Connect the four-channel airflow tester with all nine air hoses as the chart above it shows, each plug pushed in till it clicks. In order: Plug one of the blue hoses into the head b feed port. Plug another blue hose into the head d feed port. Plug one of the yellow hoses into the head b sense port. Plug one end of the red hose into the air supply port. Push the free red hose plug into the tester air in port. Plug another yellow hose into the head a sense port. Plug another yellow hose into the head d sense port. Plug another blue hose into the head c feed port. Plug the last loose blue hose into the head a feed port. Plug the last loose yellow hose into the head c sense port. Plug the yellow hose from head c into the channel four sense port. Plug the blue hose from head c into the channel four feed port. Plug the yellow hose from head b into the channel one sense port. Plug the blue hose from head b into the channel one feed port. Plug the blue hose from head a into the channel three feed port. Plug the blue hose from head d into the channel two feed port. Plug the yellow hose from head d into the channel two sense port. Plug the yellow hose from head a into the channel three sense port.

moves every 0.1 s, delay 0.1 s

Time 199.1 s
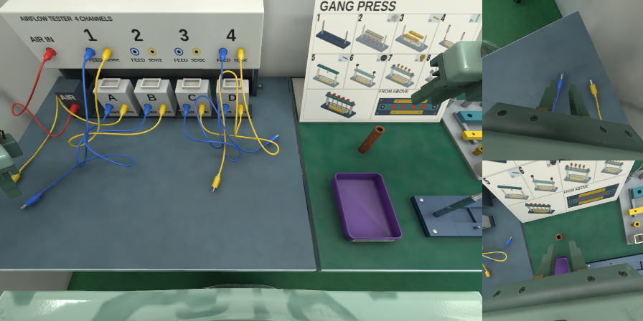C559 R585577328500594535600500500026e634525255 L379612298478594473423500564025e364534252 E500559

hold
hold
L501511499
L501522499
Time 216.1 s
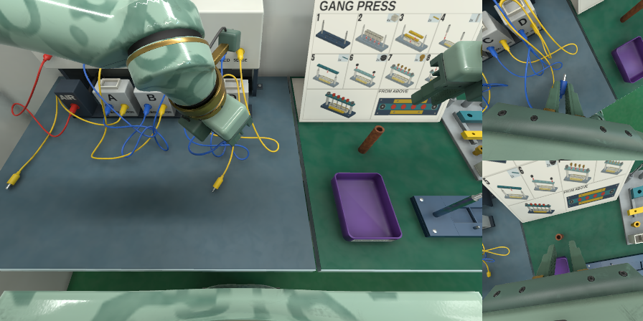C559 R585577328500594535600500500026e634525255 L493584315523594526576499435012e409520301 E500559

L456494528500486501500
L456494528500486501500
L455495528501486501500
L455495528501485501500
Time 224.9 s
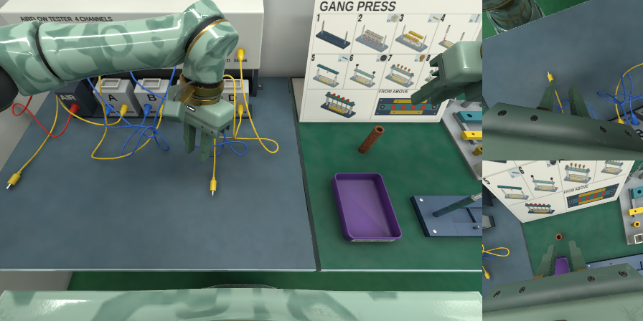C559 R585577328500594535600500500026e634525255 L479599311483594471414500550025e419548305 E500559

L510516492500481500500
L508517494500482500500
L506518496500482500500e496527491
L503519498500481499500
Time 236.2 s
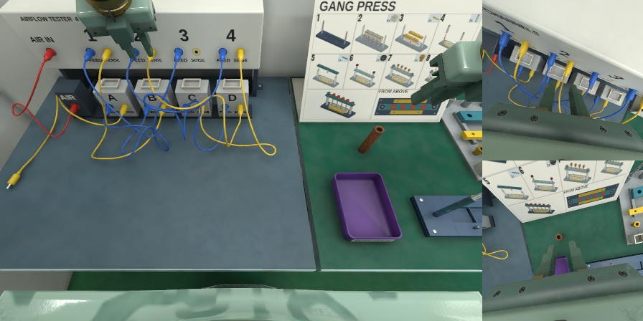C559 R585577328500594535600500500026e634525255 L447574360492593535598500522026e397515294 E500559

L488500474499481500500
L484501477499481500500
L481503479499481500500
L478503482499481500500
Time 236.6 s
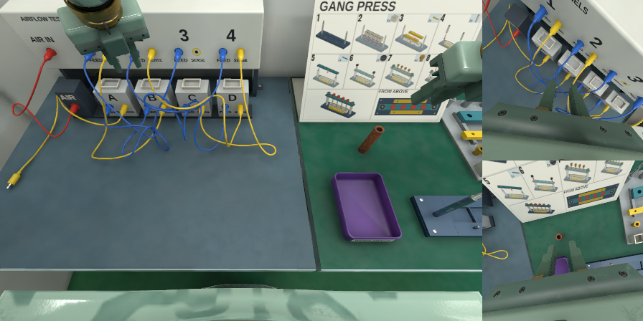C559 R585577328500594535600500500026e634525255 L441574348482593530586500552026e392513289 E500559

L475504484499481500500
L474504487499481501500
L474504488500481501500
L474504489500480500500
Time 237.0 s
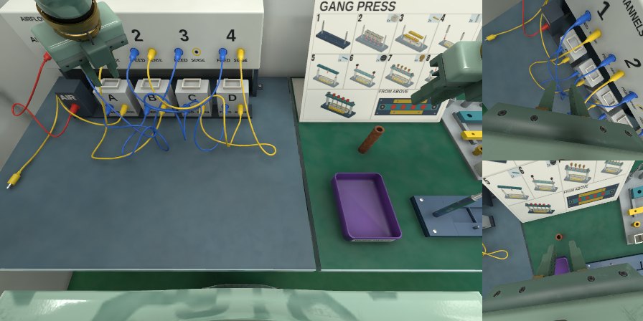C559 R585577328500594535600500500026e634525255 L432576342475594524570500571026e388514286 E500559

L474505489500481500500
L474505489500481500500
L475505489500481500500
L475505489499481501500
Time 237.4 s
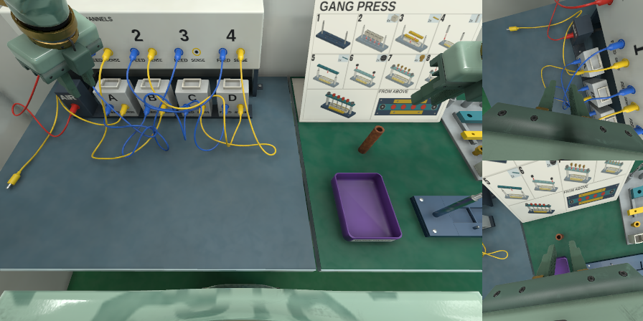C559 R585577328500594535600500500026e634525255 L420578338469594516547500588026e383515282 E500559

L474505489499481501500
L475505489500482500500
L475506488500481500500
L475507489500481500500
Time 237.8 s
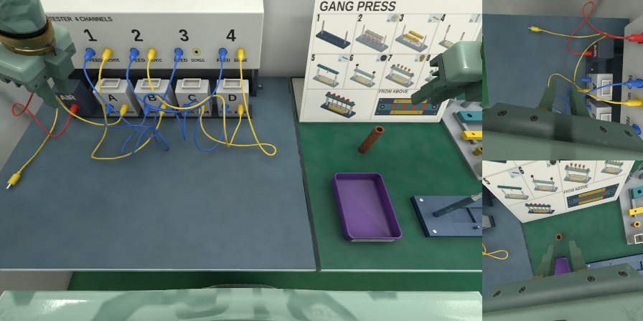C559 R585577328500594535600500500026e634525255 L408581333466594505516500599026e378518276 E500559

L476508489500481500500
L476508489500481501500
L476507489500481501500
L476507489500482500500
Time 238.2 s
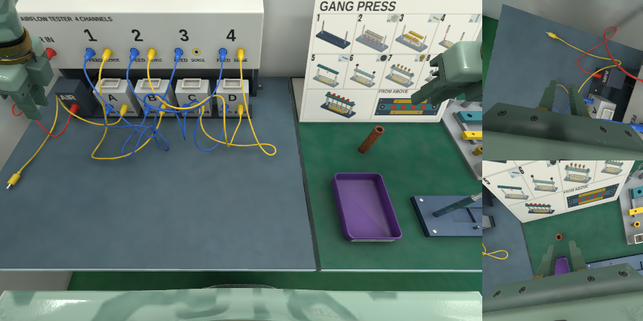C559 R585577328500594535600500500026e634525255 L399584329466594497491500600026e375520273 E500559

L476507489500482500500
L476508489500481500500
L477508489500481500500
L477508489500481500500
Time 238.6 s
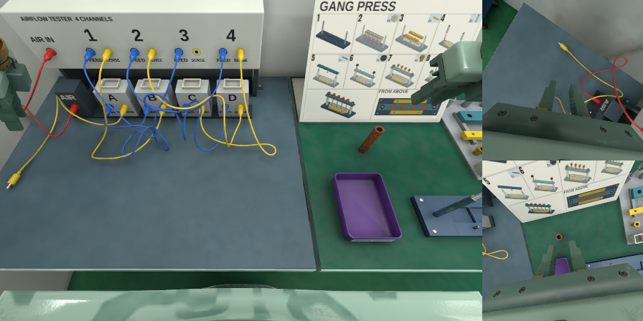C559 R585577328500594535600500500026e634525255 L387588323469594486460500592026e371524267 E500559

L477507489500482501500
L477508489500481501500
L477509490500481500500
L477509490500482500500
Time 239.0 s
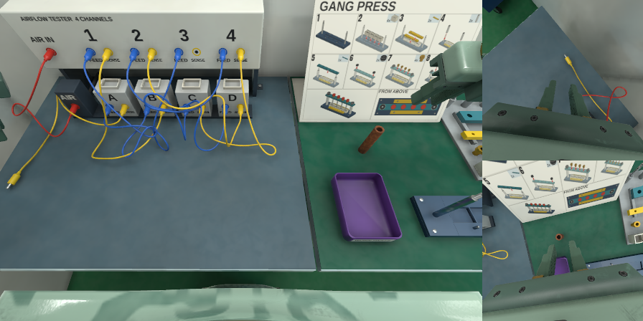C559 R585577328500594535600500500026e634525255 L378591319473594479438500579026e369527264 E500559

L478511490500482500500
L481514491500481501500
L484517492500481501500
L486520493500481500500
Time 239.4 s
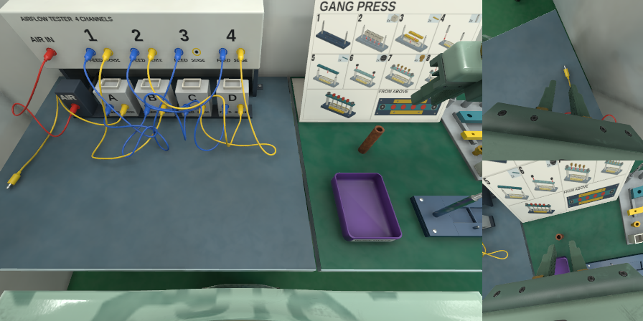C559 R585577328500594535600500500026e634525255 L369596316480594472419500558026e368530261 E500559

L487522494501481500500
L489523494501482501500
L492524495500482501500
L495525496500481500500
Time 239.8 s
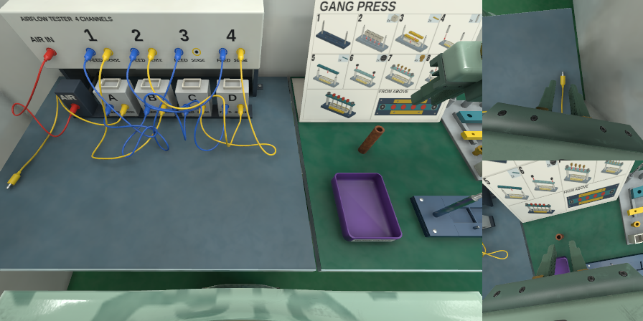C559 R585577328500594535600500500026e634525255 L363606313489594468406500533026e367534261 E500559

L497519498501486500500
L498508499501494500500
hold
L500499499
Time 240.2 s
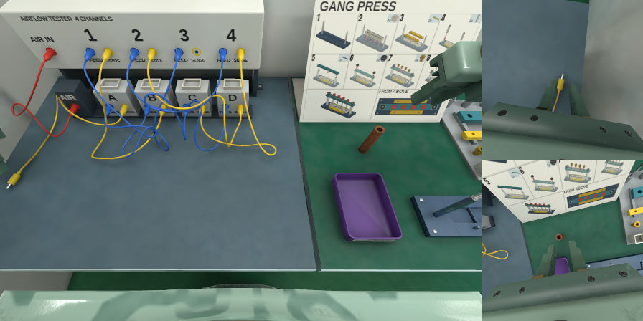C559 R585577328500594535600500500026e634525255 L362614312496594466401500513026e368537263 E500559

hold
L500506499
L502517499500501500500
L502522500
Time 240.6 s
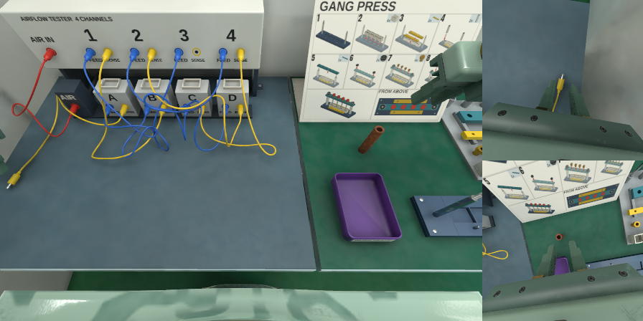C559 R585577328500594535600500500026e634525255 L361615312496594466401500513026e368537263 E500559

L502520500
L501514500
L500510499
L500507499
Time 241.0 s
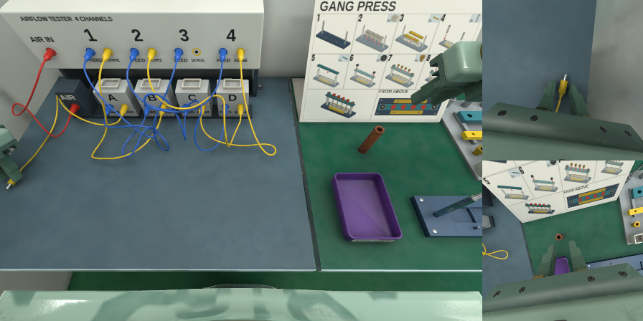C559 R585577328500594535600500500026e634525255 L362623312495594466401500514026e369541265 E500559

hold
hold
hold
L500499500500500500474
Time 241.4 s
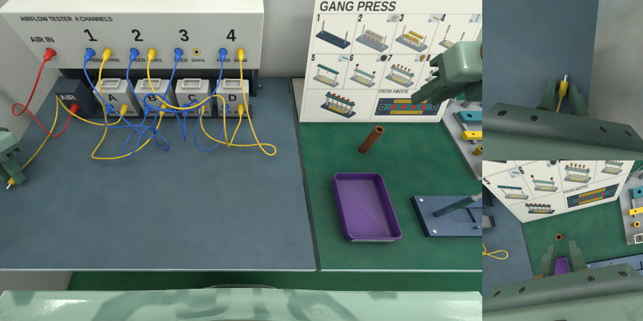C559 R585577328500594535600500500026e634525255 L362625312495594466401500514026e369542265 E500559

hold
hold
hold
L500492500500502500500
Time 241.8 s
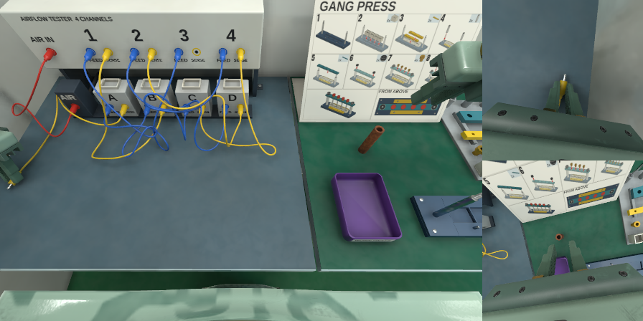C559 R585577328500594535600500500026e634525255 L362625312495594466401500514011e370542265 E500559

L500478500500504500500
L499468500500509500500
L498465499500514500500
L499466500500518500500
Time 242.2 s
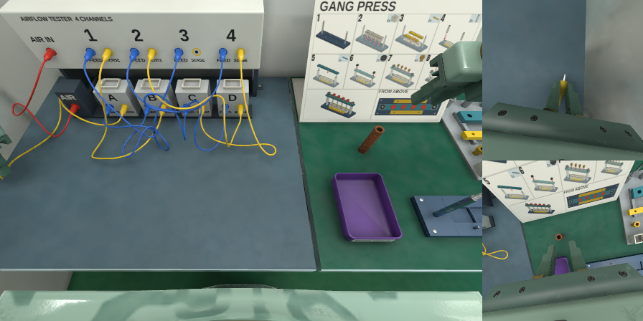C559 R585577328500594535600500500026e634525255 L362615312492594467403500524011e368538263 E500559

L499466500499519500500
L499466500499519500500
L499466501499519500500
L503466502499519500500
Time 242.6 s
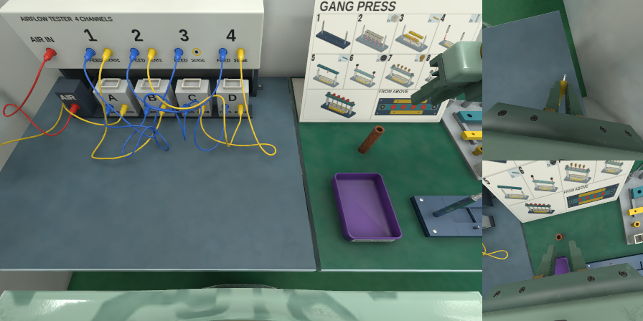C559 R585577328500594535600500500026e634525255 L361601312483594471414500550011e366533258 E500559

L508468504499519500500
L514472506500518500500
L521477508500518500500
L526484509500519500500
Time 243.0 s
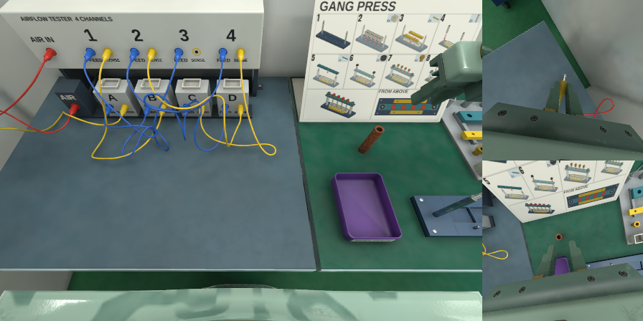C559 R585577328500594535600500500026e634525255 L366588314475594477431500572011e366529256 E500559

L529490510499519500500
L531494511499519499500e506491513
L531496511500518499500e506491514
L531498511501518500500e506494513
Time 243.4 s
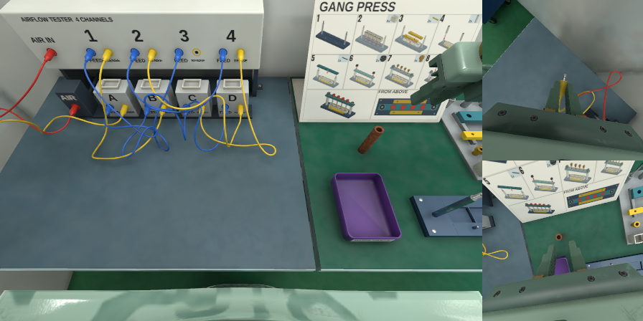C559 R585578328500594535600500500026e634525255 L379584319469594484455500589011e368526260 E500559

L532498511500519499500e508495514
L532497511500519499500e509494514
L532497511500518499500
L532497511500518499500
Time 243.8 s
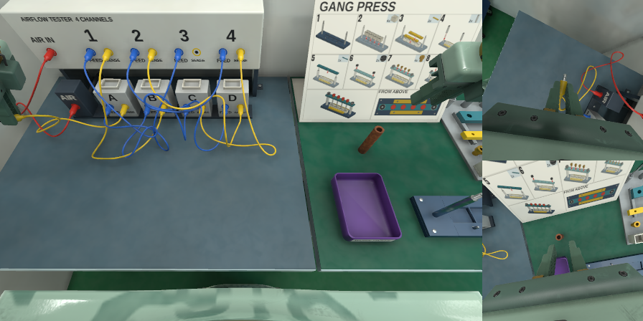C559 R585578328500594535600500500026e634524255 L392583324466594493481500598011e371523266 E500559

L532497511500519500500
L532498511501519500500
L532497511501519499500
L533497511500519499500
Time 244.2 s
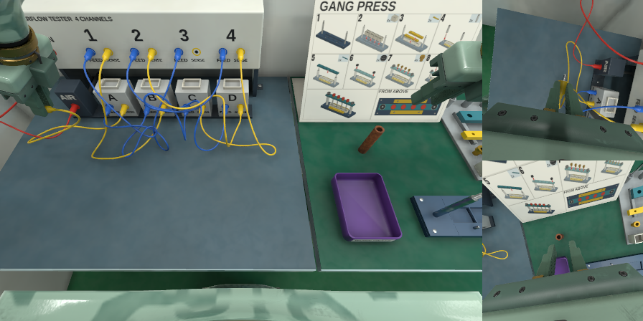C559 R585577328500594535600500500026e634525255 L408581329466594505513500599011e377520275 E500559

L533497511500519499500
L532497511500518499500
L532497511500518500500
L533498511500519500500
